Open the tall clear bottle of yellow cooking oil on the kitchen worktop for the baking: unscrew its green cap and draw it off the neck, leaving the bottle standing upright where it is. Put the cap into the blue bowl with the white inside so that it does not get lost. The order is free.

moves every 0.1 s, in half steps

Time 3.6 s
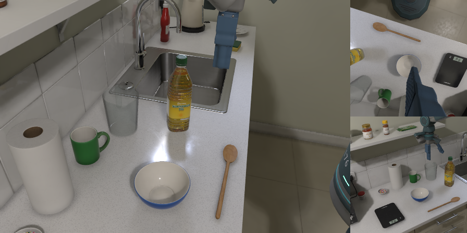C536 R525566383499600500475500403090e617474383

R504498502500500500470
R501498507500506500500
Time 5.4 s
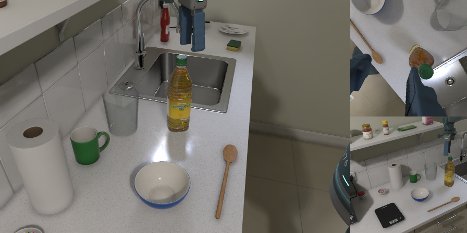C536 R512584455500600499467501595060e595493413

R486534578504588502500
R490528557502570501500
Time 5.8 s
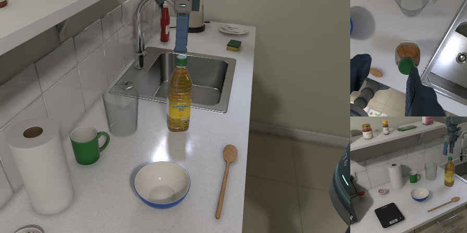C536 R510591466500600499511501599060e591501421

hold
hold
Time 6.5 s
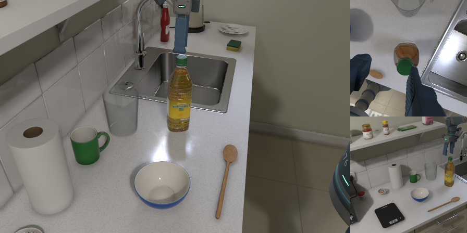C536 R510591466500600500513500599060e591502421

hold
hold
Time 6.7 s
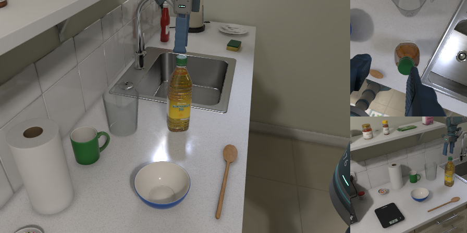C536 R510591466500600500513500599060e591501421

hold
R505500504
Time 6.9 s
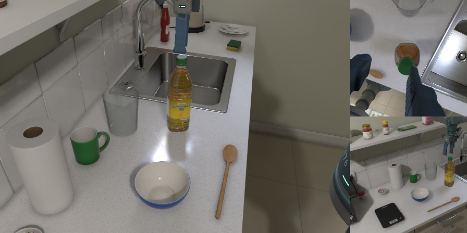C536 R510591466500600500513500599060e591501421

R506506510
R507520517
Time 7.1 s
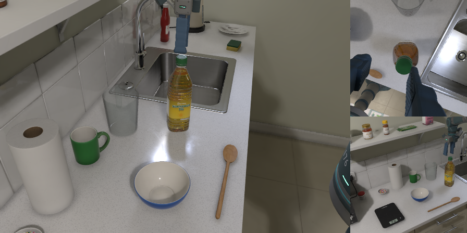C536 R510592467500600500513500599060e591502421

R506534519
R505542513
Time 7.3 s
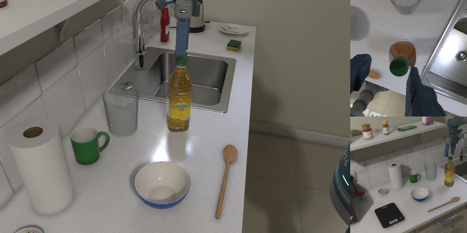C536 R511596470500600500513500599060e590503423

R505544503
R503534495
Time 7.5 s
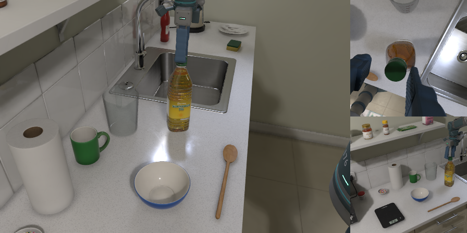C536 R511601470500600500513500599060e589505424

R502520492
hold
